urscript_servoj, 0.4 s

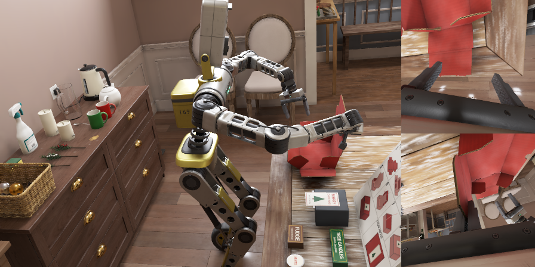R joints 77 24 -75 56 119 -72 -64, 569 -47 171, -6 74 -68, -100 0 9, 3. L joints 61 74 -71 125 73 -71 119, 393 260 109, 25 -16 -96, -89 36 -29, 100. Torso joints 381. Base. Camera 396 -1500 996, -25 85 -47, 97 20 -15
servoj([1.3440, 0.4249, -1.3142, 0.9774, 2.0856, -1.2624, -1.1217]) # right
rq_move(249) # right
servoj([1.0683, 1.2833, -1.2427, 2.1857, 1.2661, -1.2395, 2.0800]) # left
rq_move(24) # left
set_torso([0.381])
set_base([0.000, 0.000, 0.0000])

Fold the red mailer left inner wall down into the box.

servoj([1.3431, 0.4279, -1.3144, 0.9836, 2.0824, -1.2547, -1.1223]) # right
rq_move(255) # right
servoj([0.9255, 1.4398, -1.2550, 2.0308, 1.5710, -0.9936, 2.0323]) # left
set_base([0.000, 0.000, -0.0004])
